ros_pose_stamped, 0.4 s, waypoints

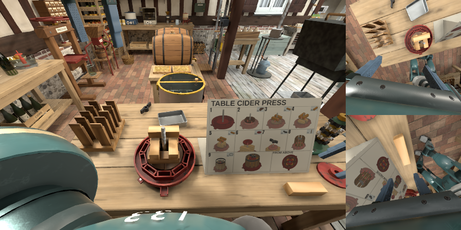R 520 -280 159, -20 42 -88, -92 -40 1, 54. L 334 363 468, 0 0 -100, 0 -100 0, 110. Base. Head 29 40. Camera 104 41 533, 67 37 -64, 48 -88 0
right_pose: {position: {x: 0.5204, y: -0.2803, z: 0.1590}, orientation: {x: -0.812, y: 0.532, z: 0.205, w: 0.126}}
right_gripper: {position: 0.0540}
left_pose: {position: {x: 0.3338, y: 0.3629, z: 0.4677}, orientation: {x: 1.000, y: -0.001, z: 0.001, w: 0.000}}
left_gripper: {position: 0.1100}
base: {forward: 0.0000, left: 0.0000, turn_left: 0.000}
head: {pan: 0.498, tilt: 0.701}

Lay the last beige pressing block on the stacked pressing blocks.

right_pose: {position: {x: 0.5244, y: -0.2969, z: 0.0725}, orientation: {x: -0.832, y: 0.482, z: 0.242, w: 0.134}}
left_pose: {position: {x: 0.3335, y: 0.3629, z: 0.4666}, orientation: {x: 1.000, y: 0.000, z: 0.000, w: 0.000}}
